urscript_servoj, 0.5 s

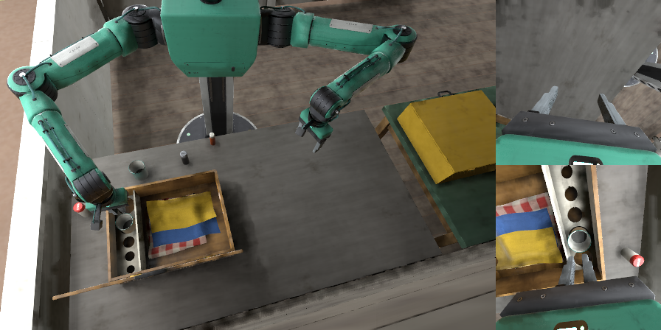R joints 92 48 -99 85 92 -83 27, 664 -331 154, 0 0 -100, 17 -98 0, 15. L joints 112 68 -107 123 99 -89 -6, 465 327 246, -1 0 -100, -87 -49 1, 80. Torso joints 644. Base. Camera 990 28 1092, -45 8 -89, 7 100 6
servoj([1.6046, 0.8396, -1.7244, 1.4818, 1.6007, -1.4413, 0.4646]) # right
rq_move(219) # right
servoj([1.9584, 1.1865, -1.8686, 2.1505, 1.7270, -1.5470, -0.1129]) # left
rq_move(70) # left
set_torso([0.644])
set_base([0.000, 0.000, 0.0000])

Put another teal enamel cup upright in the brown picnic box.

servoj([1.6369, 1.0583, -1.7398, 1.9325, 1.5622, -1.4596, 0.7062]) # right
servoj([1.9625, 1.1852, -1.8657, 2.1483, 1.7322, -1.5518, -0.1135]) # left
set_torso([0.641])
set_base([0.000, 0.000, 0.0002])
